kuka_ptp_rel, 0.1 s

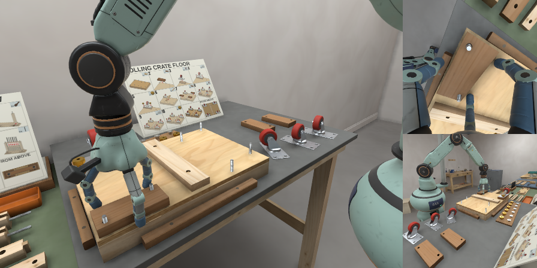R joints -54 40 95 -12 39 62, 309 441 72, 4 2 -100, 100 0 4, 102, tips 0 -61 147, 50 30 147, -50 29 147. Torso joints 277. Base. Camera -70 522 352, 76 -53 -39, -59 -81 -5

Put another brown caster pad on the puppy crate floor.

PTP_REL {A1 0.02, A2 -0.15, A3 0.12, A4 0.02, A5 0.03, A6 -0.04}
GRIP(100.3)
